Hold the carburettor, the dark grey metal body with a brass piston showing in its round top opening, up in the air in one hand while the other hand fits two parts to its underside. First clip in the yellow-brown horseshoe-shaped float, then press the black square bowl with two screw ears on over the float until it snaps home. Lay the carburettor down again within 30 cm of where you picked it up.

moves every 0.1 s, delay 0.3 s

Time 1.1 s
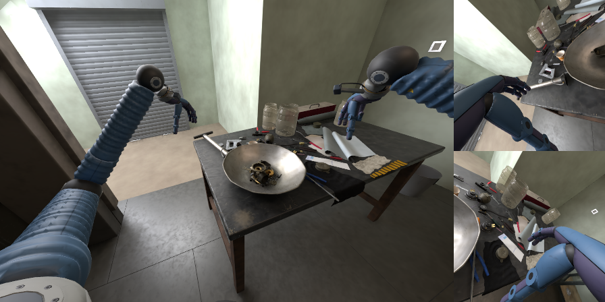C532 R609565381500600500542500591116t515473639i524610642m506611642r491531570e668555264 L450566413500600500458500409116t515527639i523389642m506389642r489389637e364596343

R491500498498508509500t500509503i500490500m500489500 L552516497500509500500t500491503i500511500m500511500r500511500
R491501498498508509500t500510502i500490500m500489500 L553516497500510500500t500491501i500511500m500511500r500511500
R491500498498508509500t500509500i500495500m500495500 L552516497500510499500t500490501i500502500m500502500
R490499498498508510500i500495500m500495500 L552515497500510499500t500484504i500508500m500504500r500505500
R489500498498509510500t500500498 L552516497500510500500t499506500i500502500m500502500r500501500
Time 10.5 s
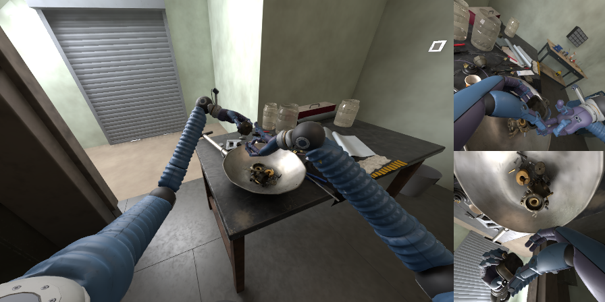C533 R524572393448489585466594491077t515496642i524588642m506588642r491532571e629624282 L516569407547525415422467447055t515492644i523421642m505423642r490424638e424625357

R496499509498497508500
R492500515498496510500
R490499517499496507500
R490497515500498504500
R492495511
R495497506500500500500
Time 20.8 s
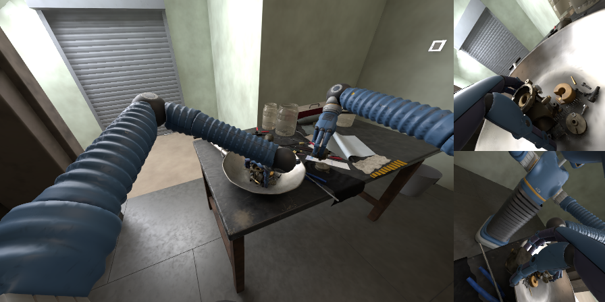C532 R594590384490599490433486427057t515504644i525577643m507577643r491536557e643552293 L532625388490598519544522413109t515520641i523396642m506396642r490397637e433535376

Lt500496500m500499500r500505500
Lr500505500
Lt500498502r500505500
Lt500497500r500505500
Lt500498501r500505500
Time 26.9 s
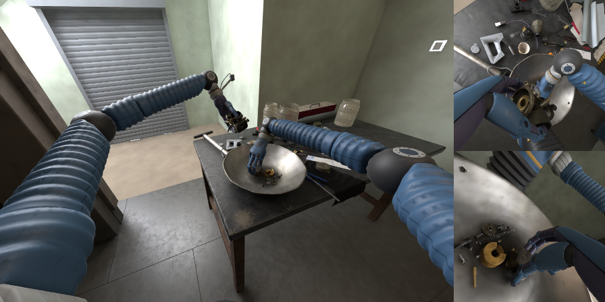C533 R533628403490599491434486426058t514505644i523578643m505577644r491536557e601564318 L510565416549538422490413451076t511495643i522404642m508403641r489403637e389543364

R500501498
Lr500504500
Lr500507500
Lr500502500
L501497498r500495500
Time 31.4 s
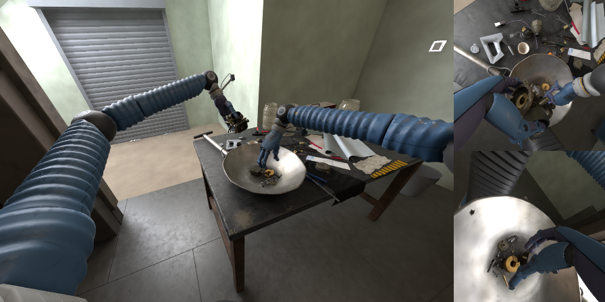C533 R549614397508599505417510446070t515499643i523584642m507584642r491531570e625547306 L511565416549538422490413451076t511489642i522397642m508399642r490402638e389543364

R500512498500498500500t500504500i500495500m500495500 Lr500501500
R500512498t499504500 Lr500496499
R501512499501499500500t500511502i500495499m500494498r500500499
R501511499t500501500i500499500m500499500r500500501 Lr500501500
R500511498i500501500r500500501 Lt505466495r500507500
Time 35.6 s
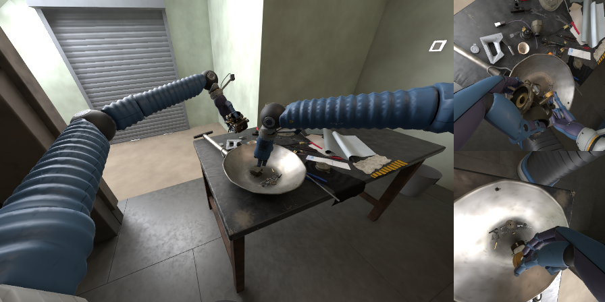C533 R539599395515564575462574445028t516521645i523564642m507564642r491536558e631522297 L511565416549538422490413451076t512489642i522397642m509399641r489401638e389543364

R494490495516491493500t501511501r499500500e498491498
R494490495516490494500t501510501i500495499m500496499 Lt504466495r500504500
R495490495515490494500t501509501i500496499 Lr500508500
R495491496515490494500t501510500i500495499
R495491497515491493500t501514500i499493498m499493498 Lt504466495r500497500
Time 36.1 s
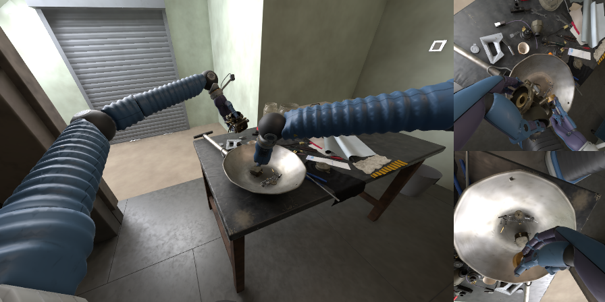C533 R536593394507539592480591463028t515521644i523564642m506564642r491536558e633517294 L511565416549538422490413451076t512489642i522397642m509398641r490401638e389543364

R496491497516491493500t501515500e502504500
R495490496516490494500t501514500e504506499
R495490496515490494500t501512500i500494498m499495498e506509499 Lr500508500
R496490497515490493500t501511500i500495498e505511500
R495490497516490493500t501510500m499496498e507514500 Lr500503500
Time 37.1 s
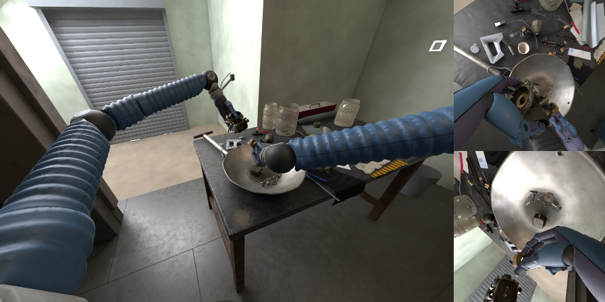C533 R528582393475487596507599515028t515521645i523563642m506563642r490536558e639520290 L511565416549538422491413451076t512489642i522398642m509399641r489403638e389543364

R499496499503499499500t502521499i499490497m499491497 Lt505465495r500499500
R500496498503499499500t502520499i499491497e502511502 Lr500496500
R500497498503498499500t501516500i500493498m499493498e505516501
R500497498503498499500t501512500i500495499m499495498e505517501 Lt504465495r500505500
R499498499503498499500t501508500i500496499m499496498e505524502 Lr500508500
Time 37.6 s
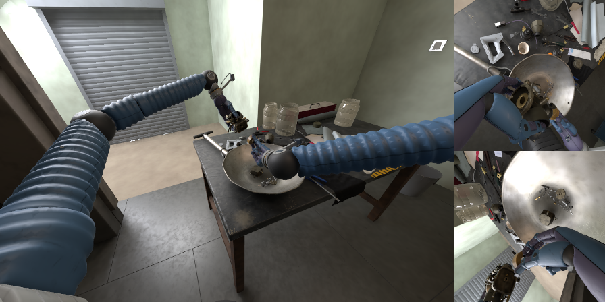C533 R526579392467478592510596527027t515522645i523563642m507564642r490536558e641523290 L510565416549538422490413451076t512490642i522398642m509399641r489405638e389543364

R492496498503497499500t501505500i500497499m499497499e509546503
R490497497503497499500t501503500i501498499m500498499e513576502 Lr500497500
R497494498503498499500m500498500r501500501e515590496
R506497499503499499500t500504500r501499501e512596490
R497496498504498499500t500506500i500495499m499496499e499595493 Li498536499r500508500
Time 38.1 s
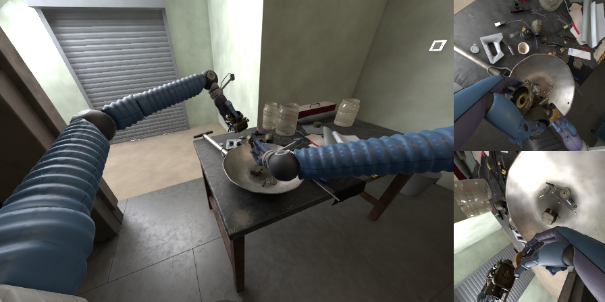C533 R525578392463474589511594532027t515522644i523564642m506564642r490536558e645535290 L510565416549538422491413451076t512490642i522398642m509399641r489405638e389543365

R486493497504496499500e486593496
R485492497504496500500i500497500m499497499r500501499e477594495 Lt505465495r500502500
R496494499504498500500t500505501e474594488 Lr500496499
R509497500t500503500i500498499m499498499r499500500e471592481
R518501501502501499500t500502500i500499499r500499502e469586477 Lr501500500
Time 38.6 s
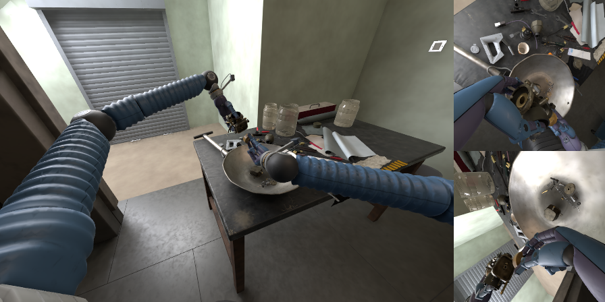C532 R521577392458471586512592537028t515521644i524564642m507564642r491535559e646581287 L510565416549538422490413451076t512489642i522398642m508399641r489405638e388543365

R513501500503500499500t501505500i500497499r500498503e468569481 Li499536499m498518498r500506500
R503498500503499500500t501510501i500496499m500496499r500499502e469551488
R497494499504498500500t501514501i500493499m500494498r500501499e469540492 Lr500499500
R498496499t501511500i500495498m500495498e469538492
R502498499503499499500t501509500i500495499r500501498e469537490
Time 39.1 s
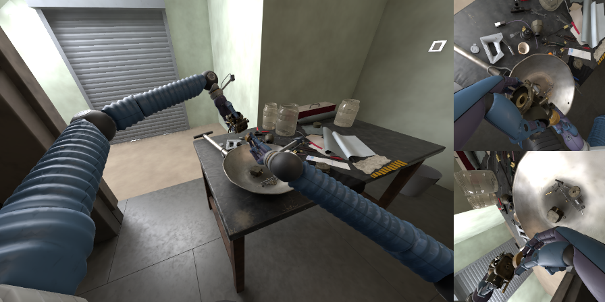C533 R524576392456469584513591540029t515521644i523564642m506564642r491534560e633623278 L511565416549538422491413451076t512489642i522397642m508399641r490403637e389543365

R504499499t501508500e471532490
R504499499502500500500i500497499m499496499r500501499e482520493 Lt504465495r500503500
Rt501507500m499497499e492507498
Rt501506500 Lt504466495r500501500
Ri500497499 Lt504465495r500498500
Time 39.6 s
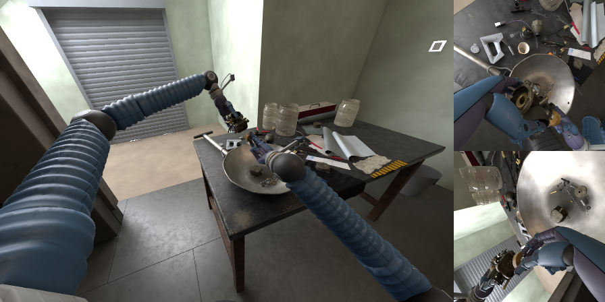C533 R524575392453466582513589544027t515521645i524563642m507564642r491535559e619641274 L511565416549538422490413451076t512489642i522397642m508399641r490402637e389543365

Rt500505500i500498499m499498499r500499500
Rr500499501
Lr500504500
Rt500506500
Rt501507500i500496499m500496499 Lt504466495r500502500
Rr500500499 Lt504465495r500497500
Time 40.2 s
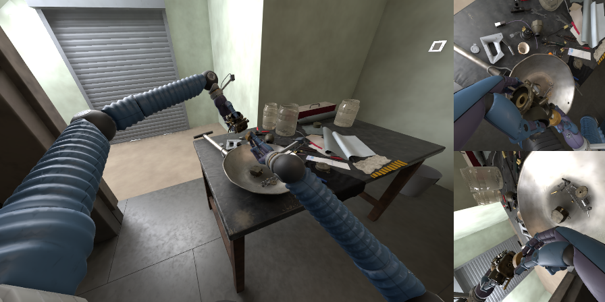C533 R525575392453465581513588545028t515521644i523564642m506564642r491535559e617643273 L511565416549538422491413451076t512489642i522398642m508399641r490402637e389543365

hold
R501498498 Lr500499500
Rt500505500m499497499 Lr500507500
Ri500497499
Rt500504500 Lr500499500
R500497502500498502500r500500501 L500497498499497502500
R498495506499495506500 L499497498498494504500
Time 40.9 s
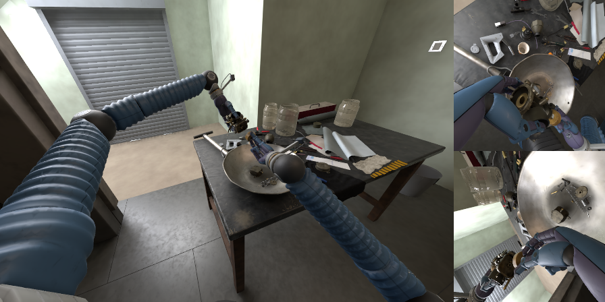C533 R525575392453465581513588546028t516521644i523564642m507564642r491535558e617643273 L511565416549538422490413451076t511489642i522398642m508399641r490403637e389543365

R497494511499491509500 L498497497497492505500r500502500
R496494513499489510500t500506500 L498497497497490507500
R498494513499490510500r500500499 L499497497497490507500
R498494510499491508500 L499496497497491506500r500499500
R498496508499493506500i500497500 L499496497497493504500
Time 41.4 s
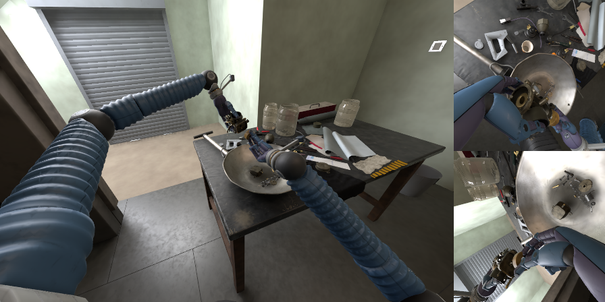C533 R523574395450462578503589545028t515521644i523564642m506564642r491535559e617643273 L510565416553538424498411454076t511489642i522398642m508399641r490402637e388542364

R499496505499495504500 L499496498498496503500
R499497502500497503500 L500497498500498502500r500502500
Rt500505500
Rt500503500i500498499m500498499r500500501 L500497498500500500500
Ri500499500m500499500r500499502 Lr500499500
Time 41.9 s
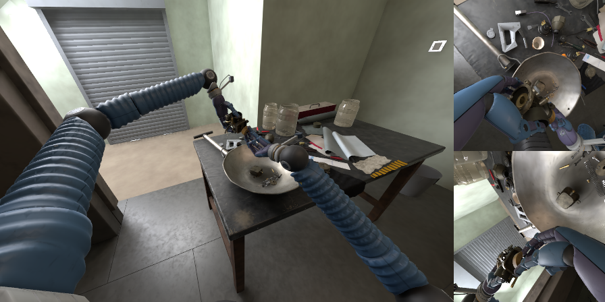C533 R522573400445457572485589542028t515521644i523564642m506564642r491535558e619640275 L510565415560539430512409459076t511489642i522398642m508399641r490402637e386540363

Rr500499503
R500498500499501500500i500498499m499498499
R497496503497502502500 Li500535499r500502500
R493494506496502504500t500502500i501499499m500498499r500499501
R491494508497501503500t500503501i500498500r500499501
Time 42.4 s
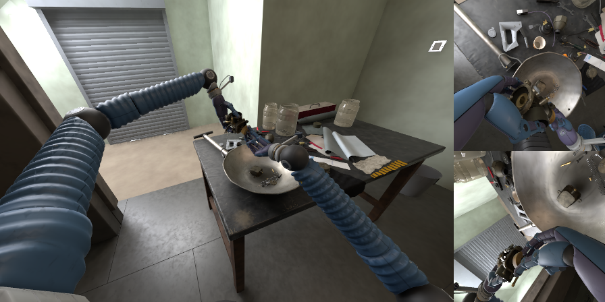C533 R522572401445456571483589542028t515521644i523565643m507565642r491534560e619640275 L510565415560539431513409460076t511489642i522398642m508399641r490402637e386540363

R491494509t501506500i500496499m500496499r500500499 Lt505465495r500499500
R492494509t501508500r500501498
R493494509t501512500i500494498m499494498
R494494508t501511501i500495499r500501498 Lr500503500
R495494506t500508500i500497499m499497499r500501498
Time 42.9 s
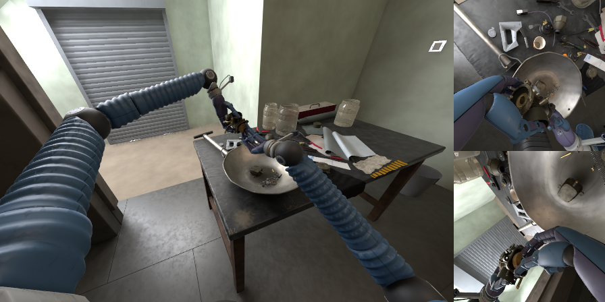C533 R519571405448457574481590538028t515521645i523564642m507564642r491533562e614639280 L510565415560539431513409460076t511489642i522398642m508399641r490403637e387540363

R496495504t501509500
Rt501512500i500497499m500497499r500501499 Li499536499m498518498r500498500
Rt501514500i500495499m500496499
Rt501514500
Rt501513500 Lt504466495i499535499r500505500
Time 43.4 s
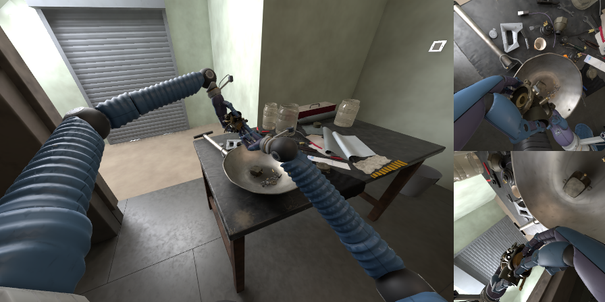C533 R516570409448458574481590538027t515520644i523563642m506563641r491535558e611638283 L509565416560540431513409460076t512489642i522398642m509398641r490403637e386540363

R498496500t500506500i500498499m500498499
R499497499t500499500i500501500m499500500 Lr500502500e502498501
R500497498m500501500 Li499536499r500498500
R501497497t500499500i500501500
R501497498t500499500i500501500m500502500
Rt500498500i500502500m500503500 Lt505466495i499535499m497518498r500504500
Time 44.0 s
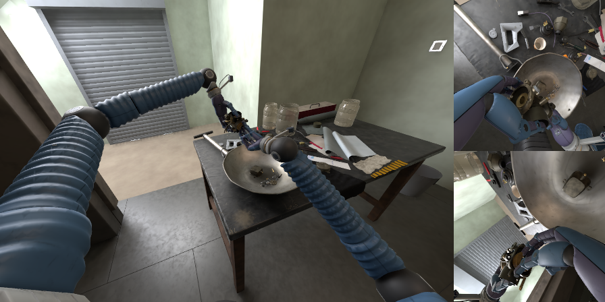C533 R516570408448457574481590539028t515520644i523563642m506563641r491536558e611638282 L509564416560539431513409460076t512489642i522398642m509398641r490403637e386539363

Rt500493500i500506500m500507500r500499501
Rt500488499i500511500m500512501r500498506 Lt505466495r500502500
R504500493t500484498i500513500m499518501r500496508 Lr500498500
R512504483i501516501m499522502r500497508
R518509475497501501500t500490499i501518500m499523501r500498506e516508480 Lr500501500
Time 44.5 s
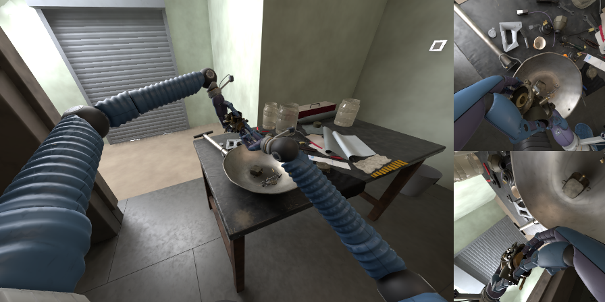C533 R516570408448457574481590538034t515517644i523567642m507565640r491536558e611638282 L510565415560540431513409460076t512489642i523398642m509398641r489403637e386539363

R521511472492503501500t500491498m500509500r500500504 Lr500505500
R515510479488504501500i500504500m501500500r500500503
R507507490484505501500t500496499i500499500 Lr500498500
R501505497482506501500m500497500e501484515
R500504499482507502500i500499500e509473518
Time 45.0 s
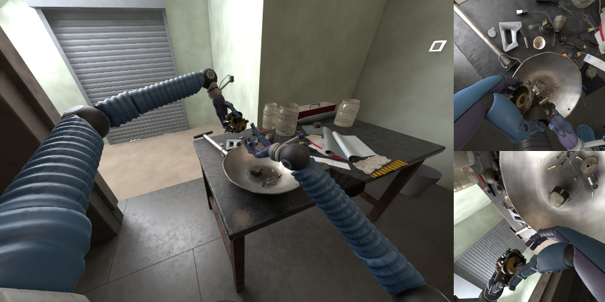C533 R523574400450461577481592534077t515499643i524589642m506593642r491531569e617641275 L510565415560540431513409460076t512489642i522398642m509398641r489403637e386539363

R502504499482507502500m500499500e508474518 L501497499502501498500r500505500
R502504498482506502500e510470520 L501497498504503494500r500507500
R501505499482506501500e508469520 L499497499506504490500r500502500
R502504500482506501500e504470520 L498497500508505488500r500497500
R501504500481506501500e505467519 L499497500508506486500
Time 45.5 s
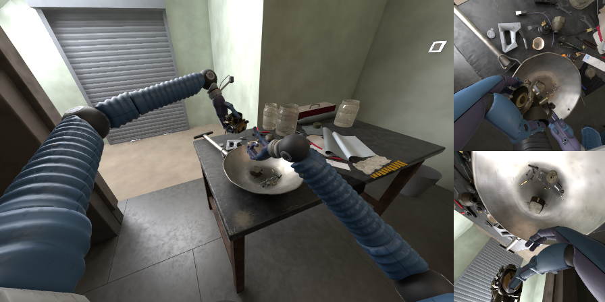C533 R526580398461489591480598503078t515495642i524588642m506588642r491532570e620633281 L510565415560539430511410458076t512489642i522398642m509398641r489403637e386539363

R501504500481506502500e502470518 L500499499508507486500r500499500
R502503500482507502500 L500498499508507486500r500506500
R501504500482507502500e491482517 L500497499509506486500r500508500
R501504501482506501500e498473517 L500498500509506486500r500500501
R502503501482506501500e501468516 L499497500508506486500r500497500
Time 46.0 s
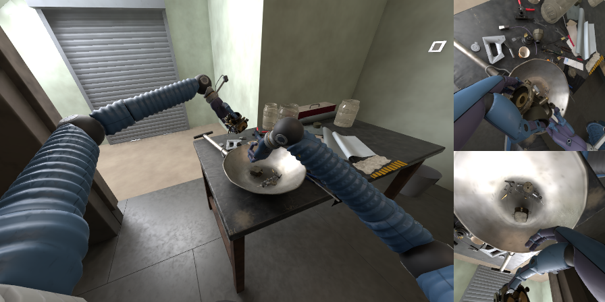C533 R527585399472519594476593474078t515495642i524588642m506588642r491532570e624617291 L510565416561535429485417447076t512489642i522397642m509398641r489402637e381545360

R503504501481506502500e502466515 L500497499508506486500
R502505501481506502500e500468514 L500498499508507486500r500505500
R502505502482506502500e499467514 L500498500508507486500i499535499r500508500
R502504502482506502500e496470513 L500497500508506486500t505465495r500503500
R502504502482506502500e496469513 L500498499508506486500r500497500
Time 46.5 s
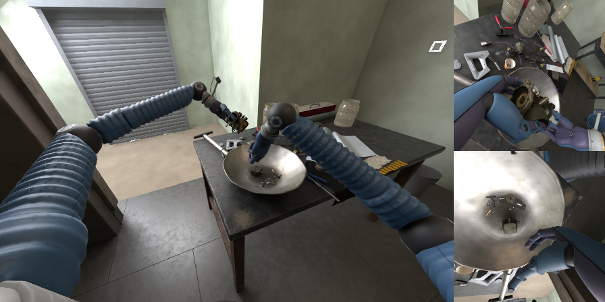C533 R528590399481549585469579448078t515495642i524588642m506588642r491532570e624602298 L510565416561530426459433438076t512489642i522398642m508398641r489402637e376552358

R501505502482506501500e492472513 L500497499508506486500
R502506502482507501500e492472512 L500498499507505488500
R502505503482507502500e491474511 L500497500506504490500t505465495r500508500
R503505503482506502500e490475511 L500497499504504493500
R503506503482506502500e487479511 L501497499503503495500r500501500
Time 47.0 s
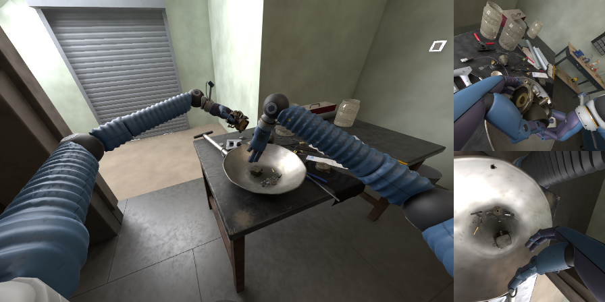C533 R529595400489574566460558429078t515495642i524588642m506588642r491532570e623586304 L509565416559526423437455436076t511489642i522398642m508398641r489402638e374560357

R503506503482506502500e486478511 L501497499502502497500r500496500
R502506503482506502500e482485512 L500497498501500498500
R502506503482506502500e480488512 Lr500502500
R502507503482507501500e479488512 L500497498500500500500t506465495r501508500
R503506503483507501500e477490513
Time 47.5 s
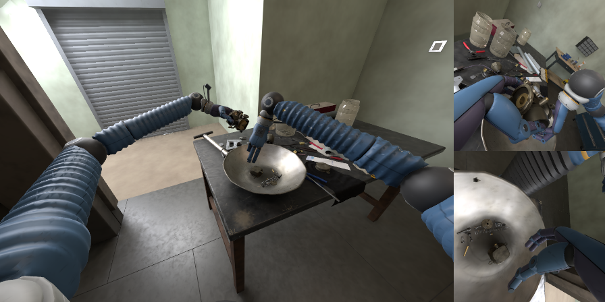C533 R531600401492592540449531420078t515495642i524588642m506588642r491532570e619573309 L509565417557524422430466438076t511490642i522398642m508399641r489402638e375564357

R503508503482506502500e475493512 Lr500497500
R503507503483506502500e474494512
R503506503483506501500e473496511
R502511502486505501500e476498509 Lr500508500
R502515501490504501500e480502508
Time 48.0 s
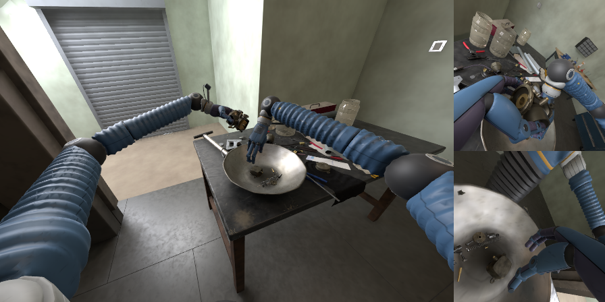C533 R532605401492599508439502421078t515495642i524588642m506588642r491532570e611566314 L509565416558524422430466438076t512490642i522398642m508399641r490403638e375564357

R502514500495502500500 Lr500503500
R501514499498501500500 Lr500496499
R500509498
R500503498
Lt505465495r500505500
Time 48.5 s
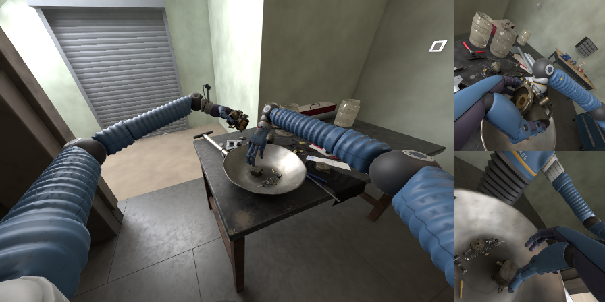C533 R532612402491599489434486426078t515495642i524588642m506588642r491532570e603565317 L509565416558524422430466438076t512490642i522398642m508399641r489404638e375564357

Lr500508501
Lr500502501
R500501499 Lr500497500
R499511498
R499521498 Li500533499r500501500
